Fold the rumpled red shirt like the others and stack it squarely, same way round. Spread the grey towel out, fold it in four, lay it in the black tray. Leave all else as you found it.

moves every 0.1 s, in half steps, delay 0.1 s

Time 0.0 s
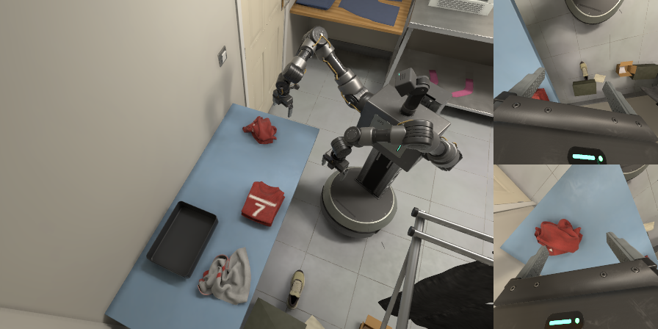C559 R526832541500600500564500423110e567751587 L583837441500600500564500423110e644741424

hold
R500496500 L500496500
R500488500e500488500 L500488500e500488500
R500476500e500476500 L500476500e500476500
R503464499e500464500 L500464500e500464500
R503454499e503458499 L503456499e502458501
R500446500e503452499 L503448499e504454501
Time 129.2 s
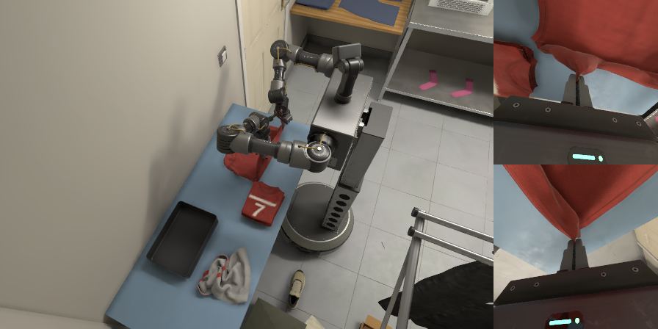C559 R530873548511599512431499572002e525769589 L498859481508600497541500591003e459761442

R485498508499466485500 L474502508494502487500
R485500508497466484500 L474502508494500485500
R483502507497466482500e486490479 L473506510493500483500
R481504506496468480500e484492473 L472510510493500483500
R482506504496468480500 L470516509493500483500
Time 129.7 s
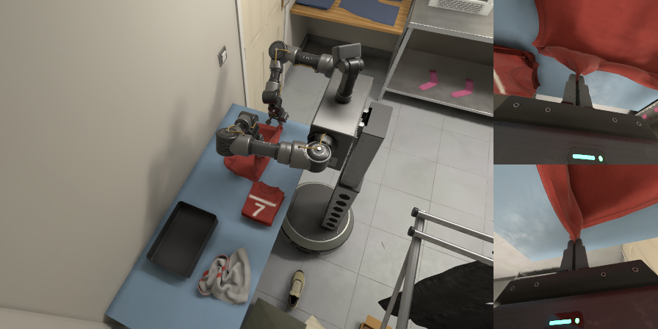C559 R526873550522596515414512549002e523767585 L491860483521597491541500591003e458762439

R484510505496468480500 L470520509491500482500
R483512507494466479500 L472522510491500482500
R483512507494466479500 L473524510493500483500
R484512505496466480500 L476526509493500483500
R486512504496468480500 L479526508492500485500
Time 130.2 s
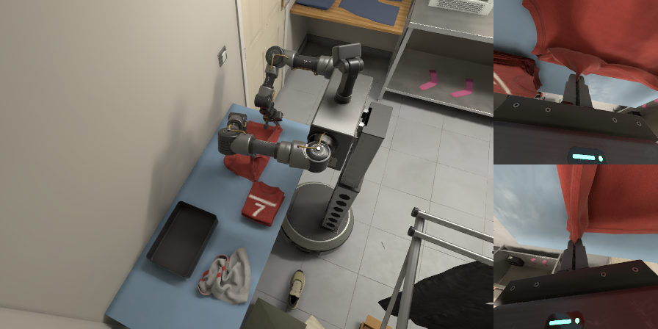C559 R522876551534592519407530522002e518768577 L484865486536592484541499591003e459767444

R488512504496472482500 L482524504492500487500
R490512505493476483500 L484522505494500487500
R492512504490478484500 L485522506495500490500
R493510502492480487500 L488522504496500492500
R493510502492482487500 L488522504496500494500
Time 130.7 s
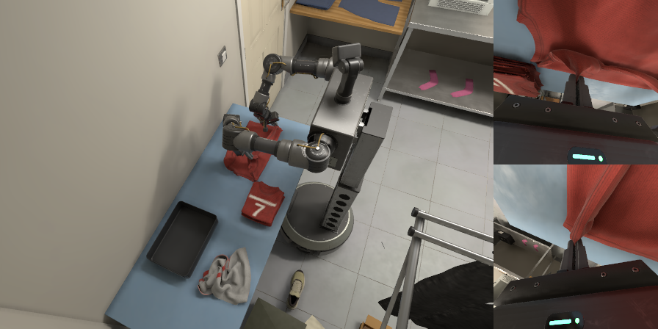C559 R519879552543587523411545499002e515771568 L480871487546586479541500591003e463773453

R493510502492482487500 L489522503496500494500
R493512502492484487500 L491522503498500493500
R495512503494484487500 L492518504498500493500
R496510501496486488500e499526478 L493518502497500495500
R496508501495488490500 L495516503497500495500
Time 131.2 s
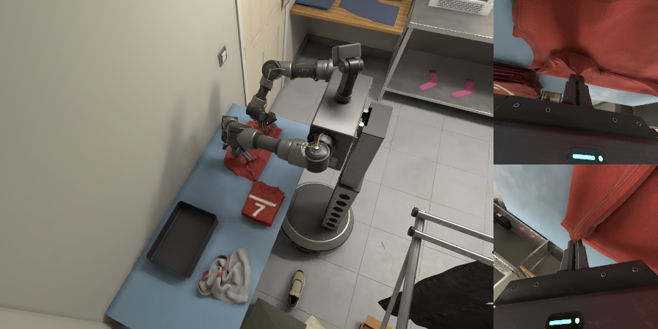C559 R517882553550583524418554483002e513775561 L477876488552582477541500591003e468779461

R497508501494488492500 L496514501497500495500
R499506502496488492500 L497512501
R500506500498492493500 L499512502499500497500
R500504500497494495500 L497508501499500497500
hold
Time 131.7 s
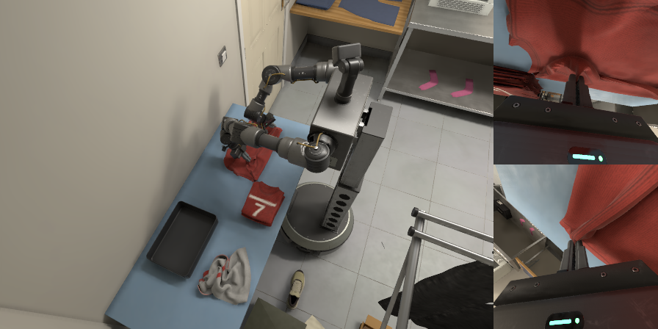C559 R516884553553581526424559474002e512779556 L476880488555580476541500591003e472783466

R500502500499498497500 L500502500
hold
hold
hold
R499502502 L500504500503500505500
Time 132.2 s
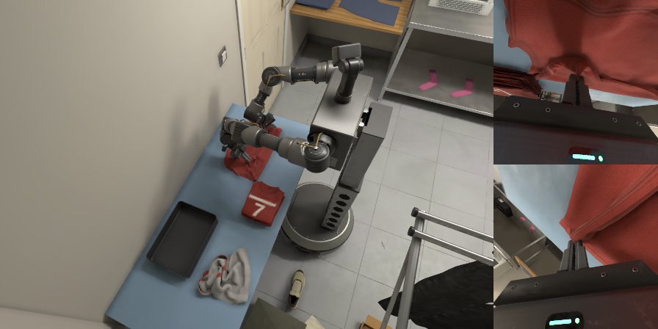C559 R516884553554580526425560473002e512780555 L476880489555580475541500591003e474784468

R499504504 L497508501504500512500
R499504502 L496508501506500515500
R499502502502500501510 L495506503508500515505
R499502502502500501506 L497502503505500510500
R499500502500500500507 L499500502503500505509
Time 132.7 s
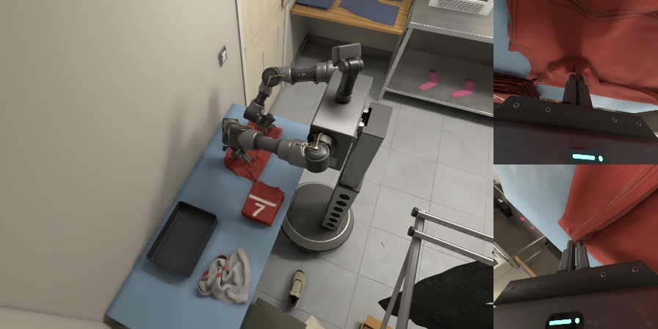C559 R516885553554580526424560473011e512781555 L475882489547586479541500591007e469783462

R499500502
R499500502499500502505 L500502500500500500506
hold
R500500500500500500500
hold
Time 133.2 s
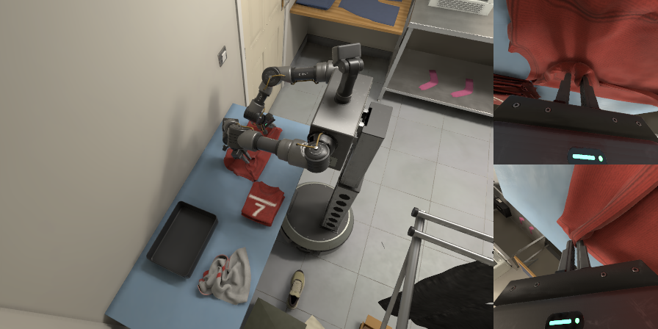C559 R516885554554580526424559473007e512780555 L475882489546586479541500591018e469782460

hold
hold
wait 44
R500500500500500500506 L500500500500500500506
R499500502
hold
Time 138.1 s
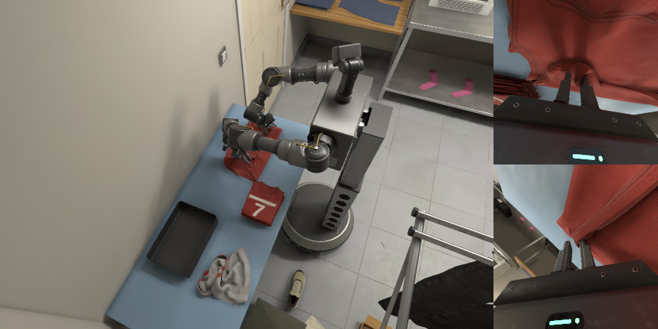C559 R516885554554580526424559473020e512781555 L475882489546586479541500591018e469782460

R498498506 L502502501503500505500
R497498509 L504504501505500510500
R495496515 L503506503504500512500
R494496517 L505506504504500512500
R494496519 L505504504506500513500
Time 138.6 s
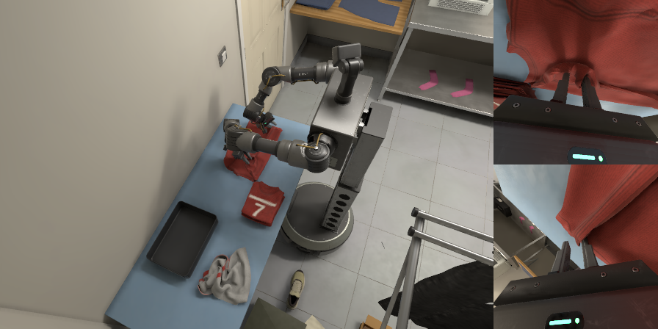C559 R515884556554580526424560473022e513780556 L476883489540590481541500591024e467781457

R494496517499500502503 L503504503507500511500
R492494510502506507500 L499502504505500510500
R492490506503514511504 L496502505504500508500
R492488506503516516500 L491500508503500505500
R493484508503516516500 L489502509503498505500
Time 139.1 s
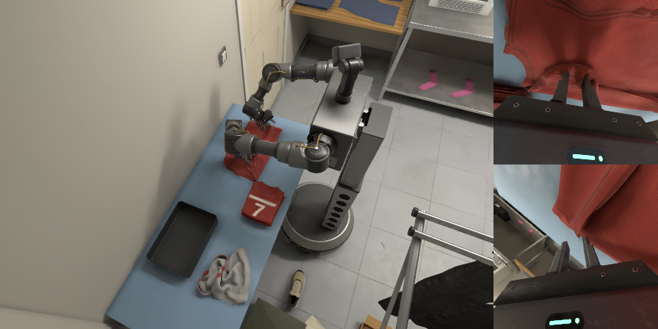C559 R513883559551583524420556478026e513778560 L476884490532594486541500591024e465780453

R492482506503518516500 L486502510502500507500
R492480504503518516503 L484502510504500508500
R492478504503516516500 L482500511504500508500
R492478504503516516500 L482500511503500505500
R492478506503518518500 L483500513503500505500
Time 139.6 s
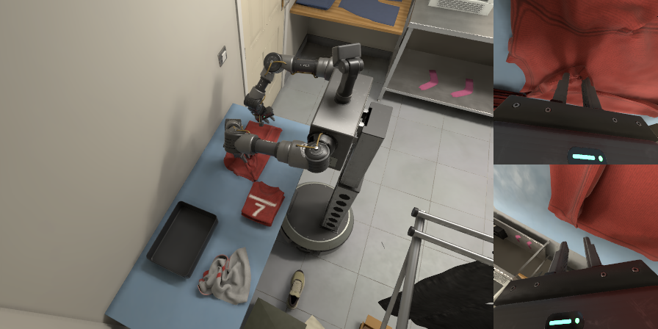C559 R511878561542589519410544492029e516772570 L472884493527596488541500591024e465780453

R491480508503518516500 L483502513502500507500
R487480508503524516500 L484500511504500508500
R483480507503528516504 L484500510504500508500
R477482505503530516500 L483498507503500505500
R472482503504532514505 L484498510503500505500
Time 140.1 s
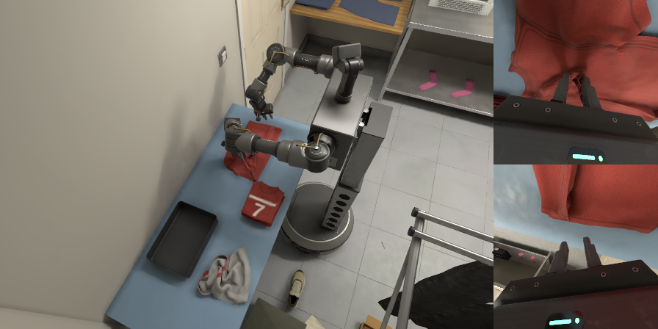C559 R508873562532594515406530512029e520766579 L467885496522597490541500591024e465780455

R467482504504532514500 L482496509503500505500
R466482501503532516500 L482496509502500507500
R466486499503532516500 L483496507502500507500
R470490501504532514500 L485494508503500505503
R474494502502530513500 L485492506503500505500
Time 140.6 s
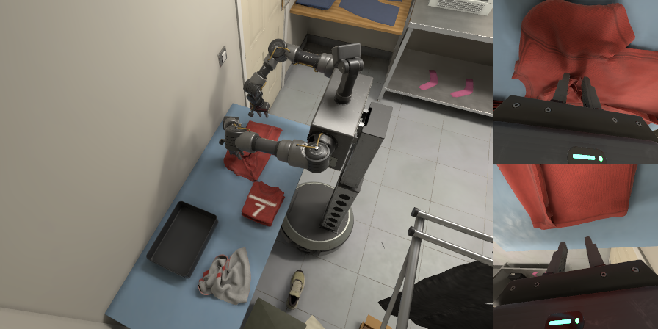C559 R499869563523597510410517539034e522763584 L463884498517598492541500591024e465779456

R477496501501530511500 L485492506
R478498501501530511500 L488490504501500503500
R478498501501530511500 L488488504503500503503
R479496499499530510500 L488484504503500505500
R479496499499530510500 L486480504501500504503
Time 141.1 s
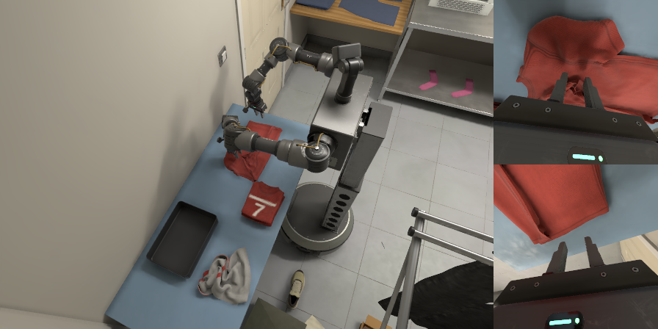C559 R493868563516599506422509562034e524764587 L460881499514599494541500591030e465777455

R481498500499530510500 L488478504501500503500
R480498502499530510500 L489476503501500503500
R482498503499530510500 L489476503501500503500
R481498500499530510500 L489474503501500503504
R483500501501530511500 L489472501501500503500
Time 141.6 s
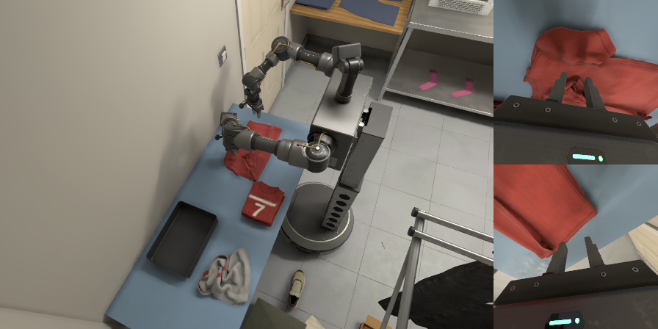C559 R488867564508600501441504581034e526766590 L456876500511599495541500591037e464773455

R484498499501530511500 L489468501501500504500
R485498499499530510500 L489468501
R487498500499528508500 L489468501501500503500
R491500501500518506500 L494480498
L498492499502500501503
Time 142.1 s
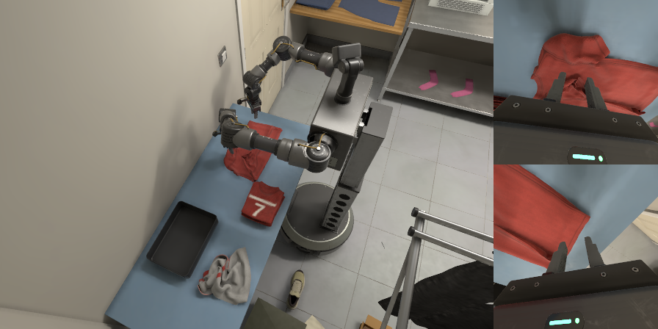C559 R485867564500600500463500593034e528767593 L454868501509600496541500591037e463767453

hold
L500500500
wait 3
R500502500500498500500 L516500490501500503492
L533502482501500504485
R498502499501496498500 L541504478502500507500
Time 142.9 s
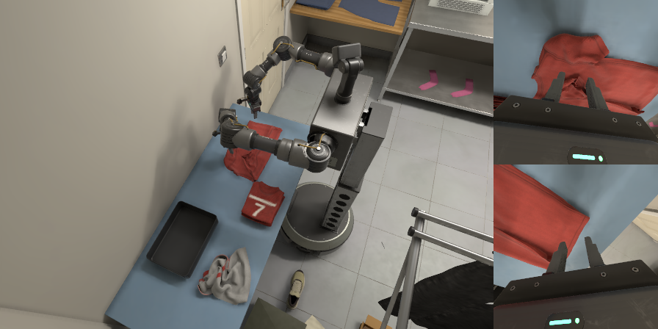C559 R484867564499600500464500593034e529768593 L455868500508600497541500591040e462766451

R498502499501496498500 L540506480502500507487
R497504501500496500500 L540510480503500505500
R497504501498496499500 L538512481503500505492
R497504501498496499500 L537512483503500505500e496500486
R497504501500496500500 L537512485503500505500e498500493
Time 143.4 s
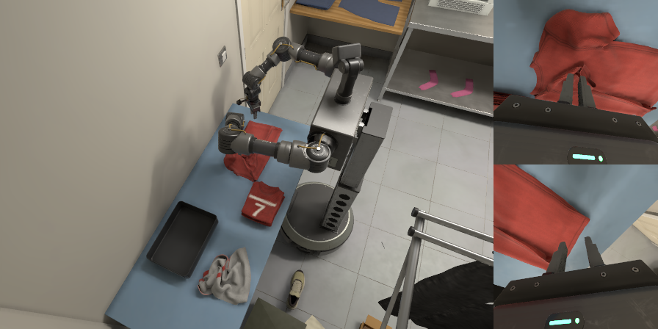C559 R484868564500600500461500592034e528768592 L465870495502600499541500591009e460767444

R497504501500494500500 L539516483e499510496
R497504501500494500500 L540522482
R497504501500494500500 L540528482
R497504503500494500500 L537530485500500500503
R495502503500494500500 L531530489500500500503
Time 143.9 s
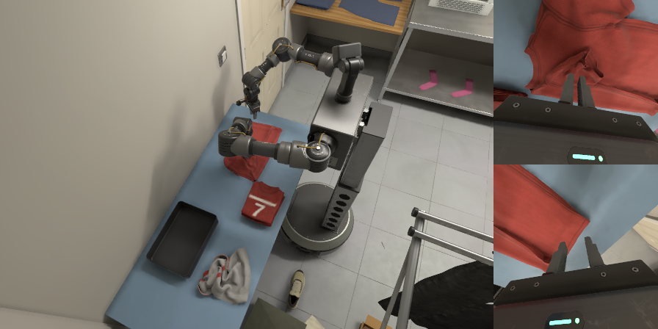C559 R483869564500600500456500590034e528769592 L474874491500600500541500591009e459770443

R497502503500494500500 L521530492500500500503
R497504503500494500500 L512530496500500500495
R497504503500494500500 L503528499
R496504501500492500500 L497526501
R496504501500492500500 L497524501
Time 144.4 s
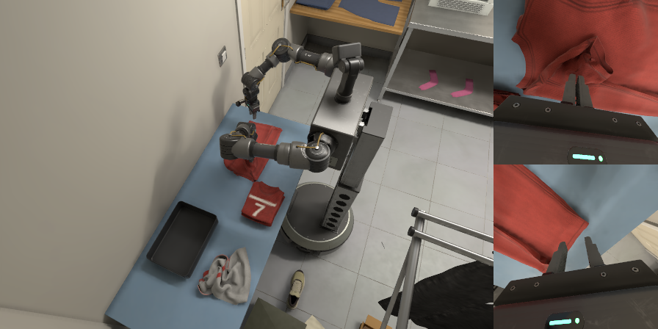C559 R482870565500600500452501588034e527769591 L479882489500600500541500591004e460776443

R497504501500494500500 L497518503
R497504501500494500500 L496512505500500500509
R497502501500492500500 L496508505
R497502501500492500500 L494504504500500500518
R497502501500492500500 L492502504
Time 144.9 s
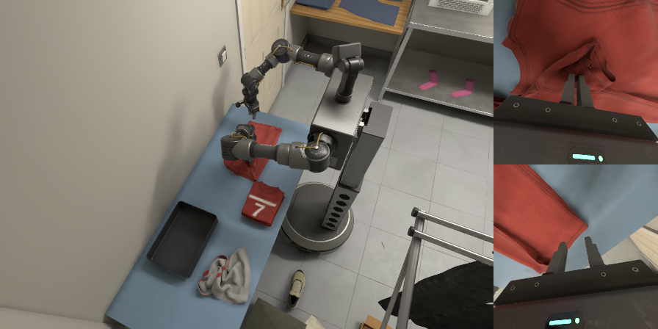C559 R481871565501600500446501584034e526769590 L478886490500600500541500591013e461780444

R497502501500494500500 L492502506500500500510
R497502501500492500500 L491502508
R499502502500492500500 L488500511500500500509
R499502502501492498500 L486500510
R499502502499492497500 L486500510500500500509
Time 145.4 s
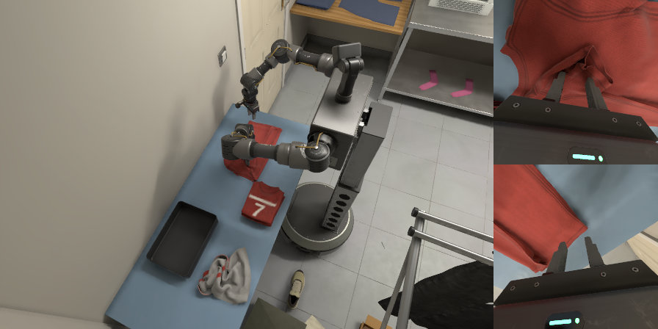C559 R481872566501600500440501580034e526769589 L476887491500600500541500591041e462780445

R497502501498492499500 L488500511
R497502501500492500500 L488500511
R497502501500492500500 L486498510
R498502499500492500500 L485498512499500502503
R498502499498490499500 L485500514
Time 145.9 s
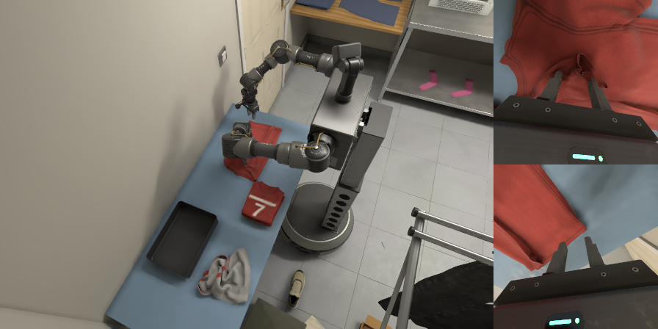C559 R480873566502600499435502576034e525769588 L472887494500600500541500591050e462780447

R497502501499490497500 L485500514
R497502503499490497500 L484500511
R497502501500490500500 L485498512502500501503
R497504501500490500500 L486498510
R497504501500490500500 L486498510500500500497
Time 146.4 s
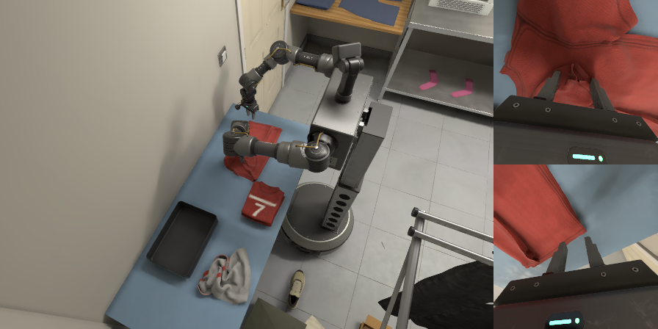C559 R479873566503600499429503570034e525769587 L468887497500600500541501591056e463780449

R497504501498492499500 L487494508500496500500
R497504501499492497500 L487490506500490500500
R497504501501492498500 L489484503500488500500
R497504501500492500500 L489480501500488500500
R497504501498492499500 L487476500500488500500
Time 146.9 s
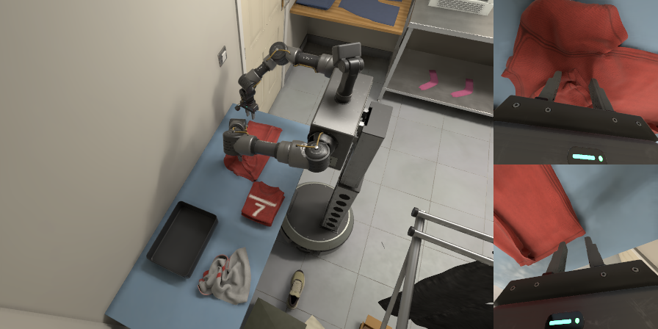C559 R479874567504600498424504564034e524770585 L465885499500600500536500593053e463779450

R499504502498494499500 L487474502500488500497
R497504501500494500500 L489476503500488500500
R497504501500494500500 L489480503500486500500
R498502499500494500500 L487486502500478500500
R500502500498494499500 L483488501500470500500
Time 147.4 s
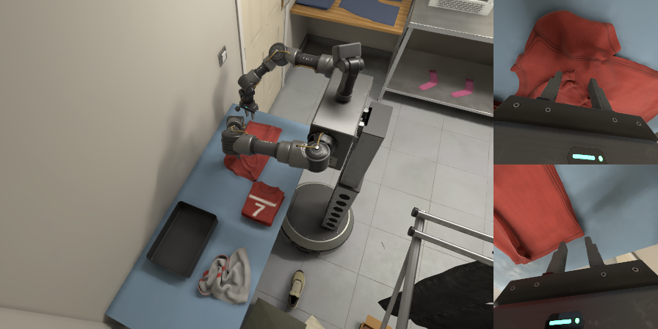C559 R478875567505600498420505559034e523770585 L462879500500600500525500597050e462776449

R499502502498494499500 L482490503500466500500
R499502502501494498500 L482490503500466500500e499496504
R500502500501496498500 L482492503500466500500
R498502499500496500500 L480492502500468500500
R498502499500494500500 L478492501500466500500
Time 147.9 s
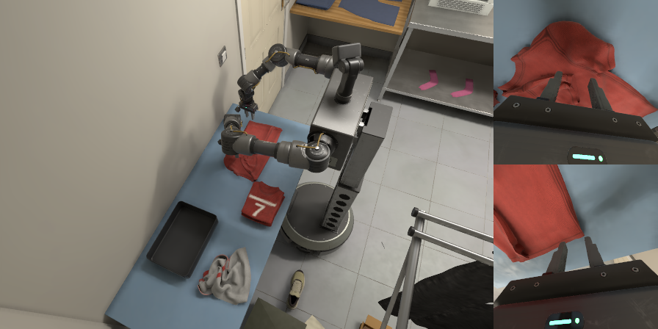C559 R478876567506600498417506556034e522771584 L457877500500600500497500600050e462775449

R498502499500494500500 L480492502500466500500
R500502500500496500500 L480492502500466500500
R499502502498496499500 L480492504500466500500
R500502500498494499500 L480494504500466500500
R500502500 L480496502500466500500
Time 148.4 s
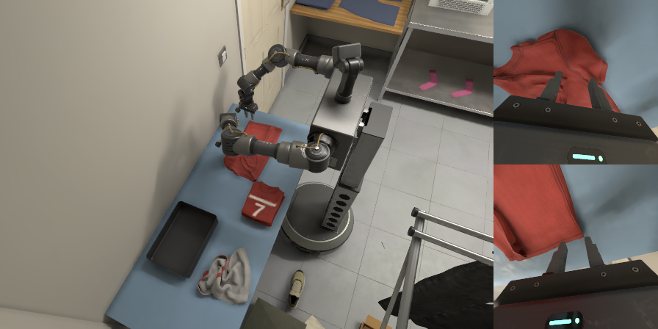C559 R477877567506600497415506552034e522771583 L452874501500600500468500595050e462776449

R500502500500496500500 L480496502500466500500
R500502500500494500500 L480496502499468502500
R500502500500494500500 L482498503499468502500
R499502502500496500500 L484498503500466500500
R497502501500496500500e500512500 L486500504500470500500
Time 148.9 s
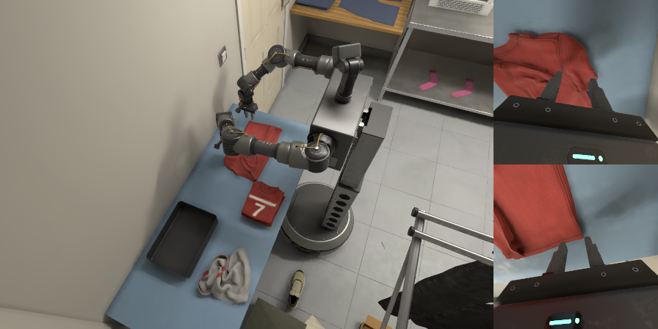C559 R477877567506600497412507548034e522771582 L447874502500600499442500581050e463777450

R498504499498496499500 L486500504498474499500
R500504500499496497500 L487502502499476497500
R500502500 L487504502499476497500
R500502500500496500500 L487508502499474497500
R500504500500496500500 L487508502499476497500
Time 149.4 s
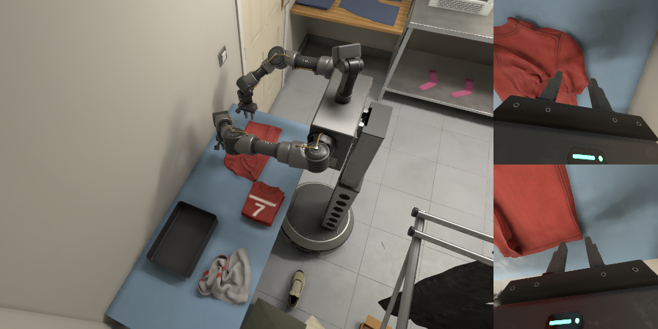C559 R477878568507600497411508545034e522773582 L443874502501600499424502565050e464779452

R499504502500496500500 L487508502499476497500
R500504500500496500500 L487508502498476499500
R498504499498496499500 L489510503498474499500
R500504500498496499500 L491510503498476499500
R500502500 L493506502498486499500
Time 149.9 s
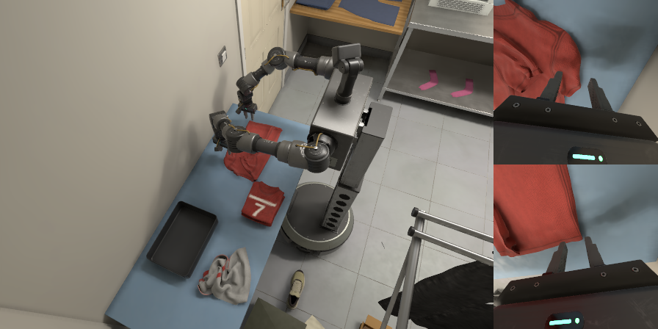C559 R477879568508600496409508542034e521774581 L440876503504600498412504546050e467782457

L497502501
hold
hold
R500504500 L501504498500500500497
R500508500 L501510498501500498494
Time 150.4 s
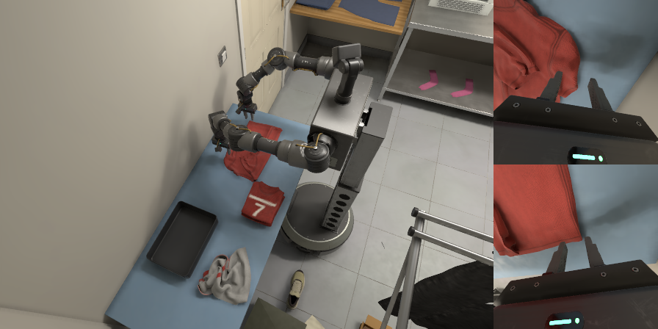C559 R477879568508600496409509541034e521774581 L439877503504600497409505541050e469784460

R500514500 L503516499
R502518501 L502520501
R503522499 L503524499
R501520498 L503524499502500501495
R500520500 L503524499
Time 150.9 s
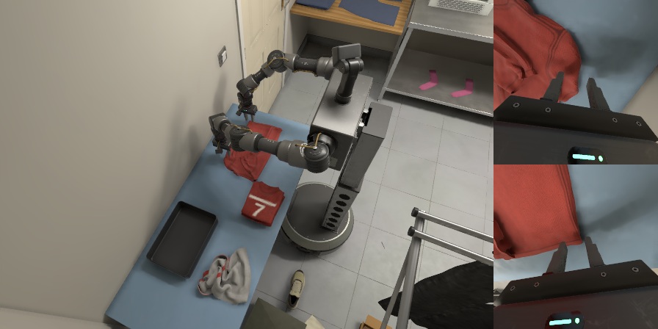C559 R477884568508600496409509541034e521777580 L440882503505600498409506541039e470786461

R500518500503500499500 L503522499
R500516500 L503518499
R501512498 L501512498
L501508498
hold
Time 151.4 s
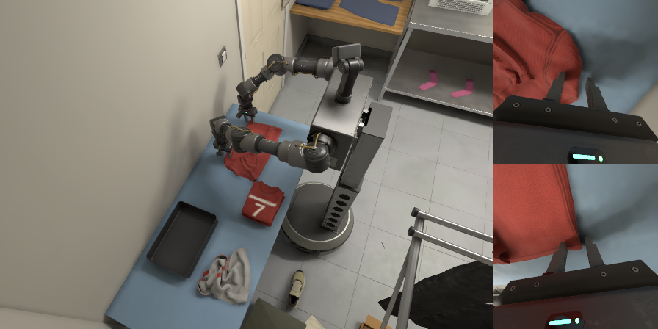C559 R477888567509600497409509541034e520781577 L440887503505600498409505541039e471790462

hold
hold
R500500500 L500502500
R500504500 L500504500
R500506500 L502506501
R502506501 L502506501
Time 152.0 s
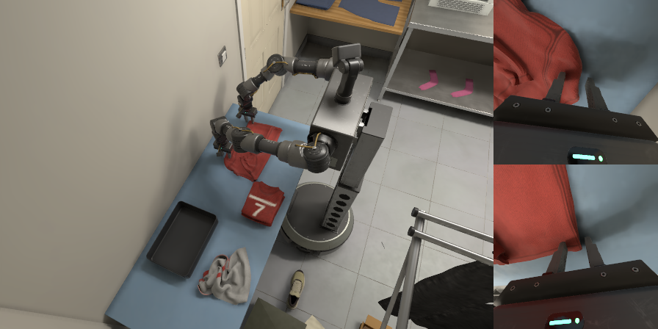C559 R477888568508600497409509541034e520781577 L440887503505600498409505541039e472790462

R502506501 L500506500
R500506500 L500506500
R501506498500500500496 L500506500500500500494
R503508499 L503506499
R505506497498498499495 L501504498500498500492
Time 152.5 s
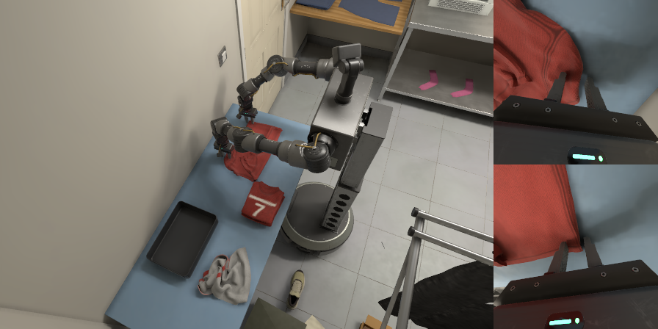C559 R477889568508600497409509541030e520782576 L441889503505600498409505541033e473792463

L501504498
R505506497498500499494 L503504499500500500495
R508506496 L503506497
R508504496501500498496 L503506497500500500494
R508506496
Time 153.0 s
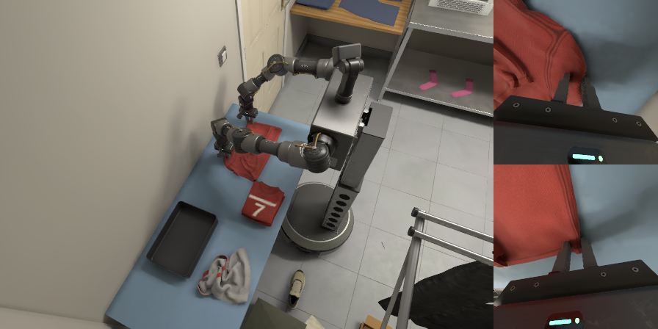C559 R478890567508600497409508541017e521782578 L441889502505600499409505541018e472792462

R503506497501500498495 L503506499498500499496
R503506497 L505506497
R503506499500500500497 L504506499500500500495
R505506497 L503506499
R503506499500500500497 L501506498500500500497
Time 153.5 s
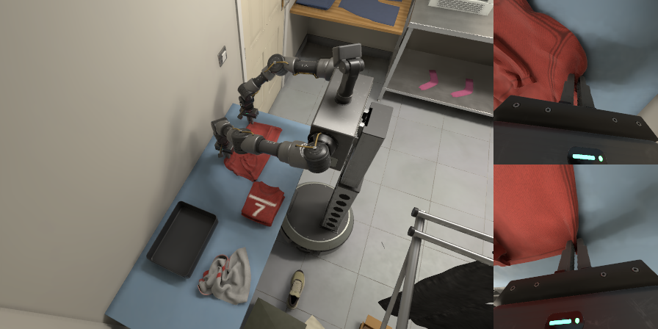C559 R479889567508600497409509541007e521782578 L442889502505600498409506540008e472792461

R503506499 L503506499
R503506499 L503506499
R505506497 L503506497
hold
R504506499498500499490 L503506499
